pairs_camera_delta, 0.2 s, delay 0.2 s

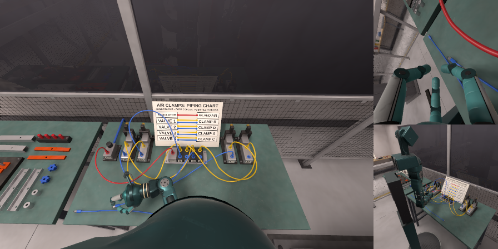R -311 358 678, -77 52 37, 60 40 69, 26, tips 0 -21 152, 18 11 153, -18 11 153. Base. Head 13 51. Camera 868, 0 -63 -78

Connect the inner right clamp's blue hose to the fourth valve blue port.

position x=+0 y=+34 z=+42 rotation rx=+0.3 ry=+0.1 rz=+0.0 grip=+1 index index_x=-1 index_y=+0 index_z=+0 middle middle_x=+0 middle_y=+0 middle_z=+0 | base forward=+0 left=+0 turn_left=+0.0 | head pan=+0.1 tilt=+0.0
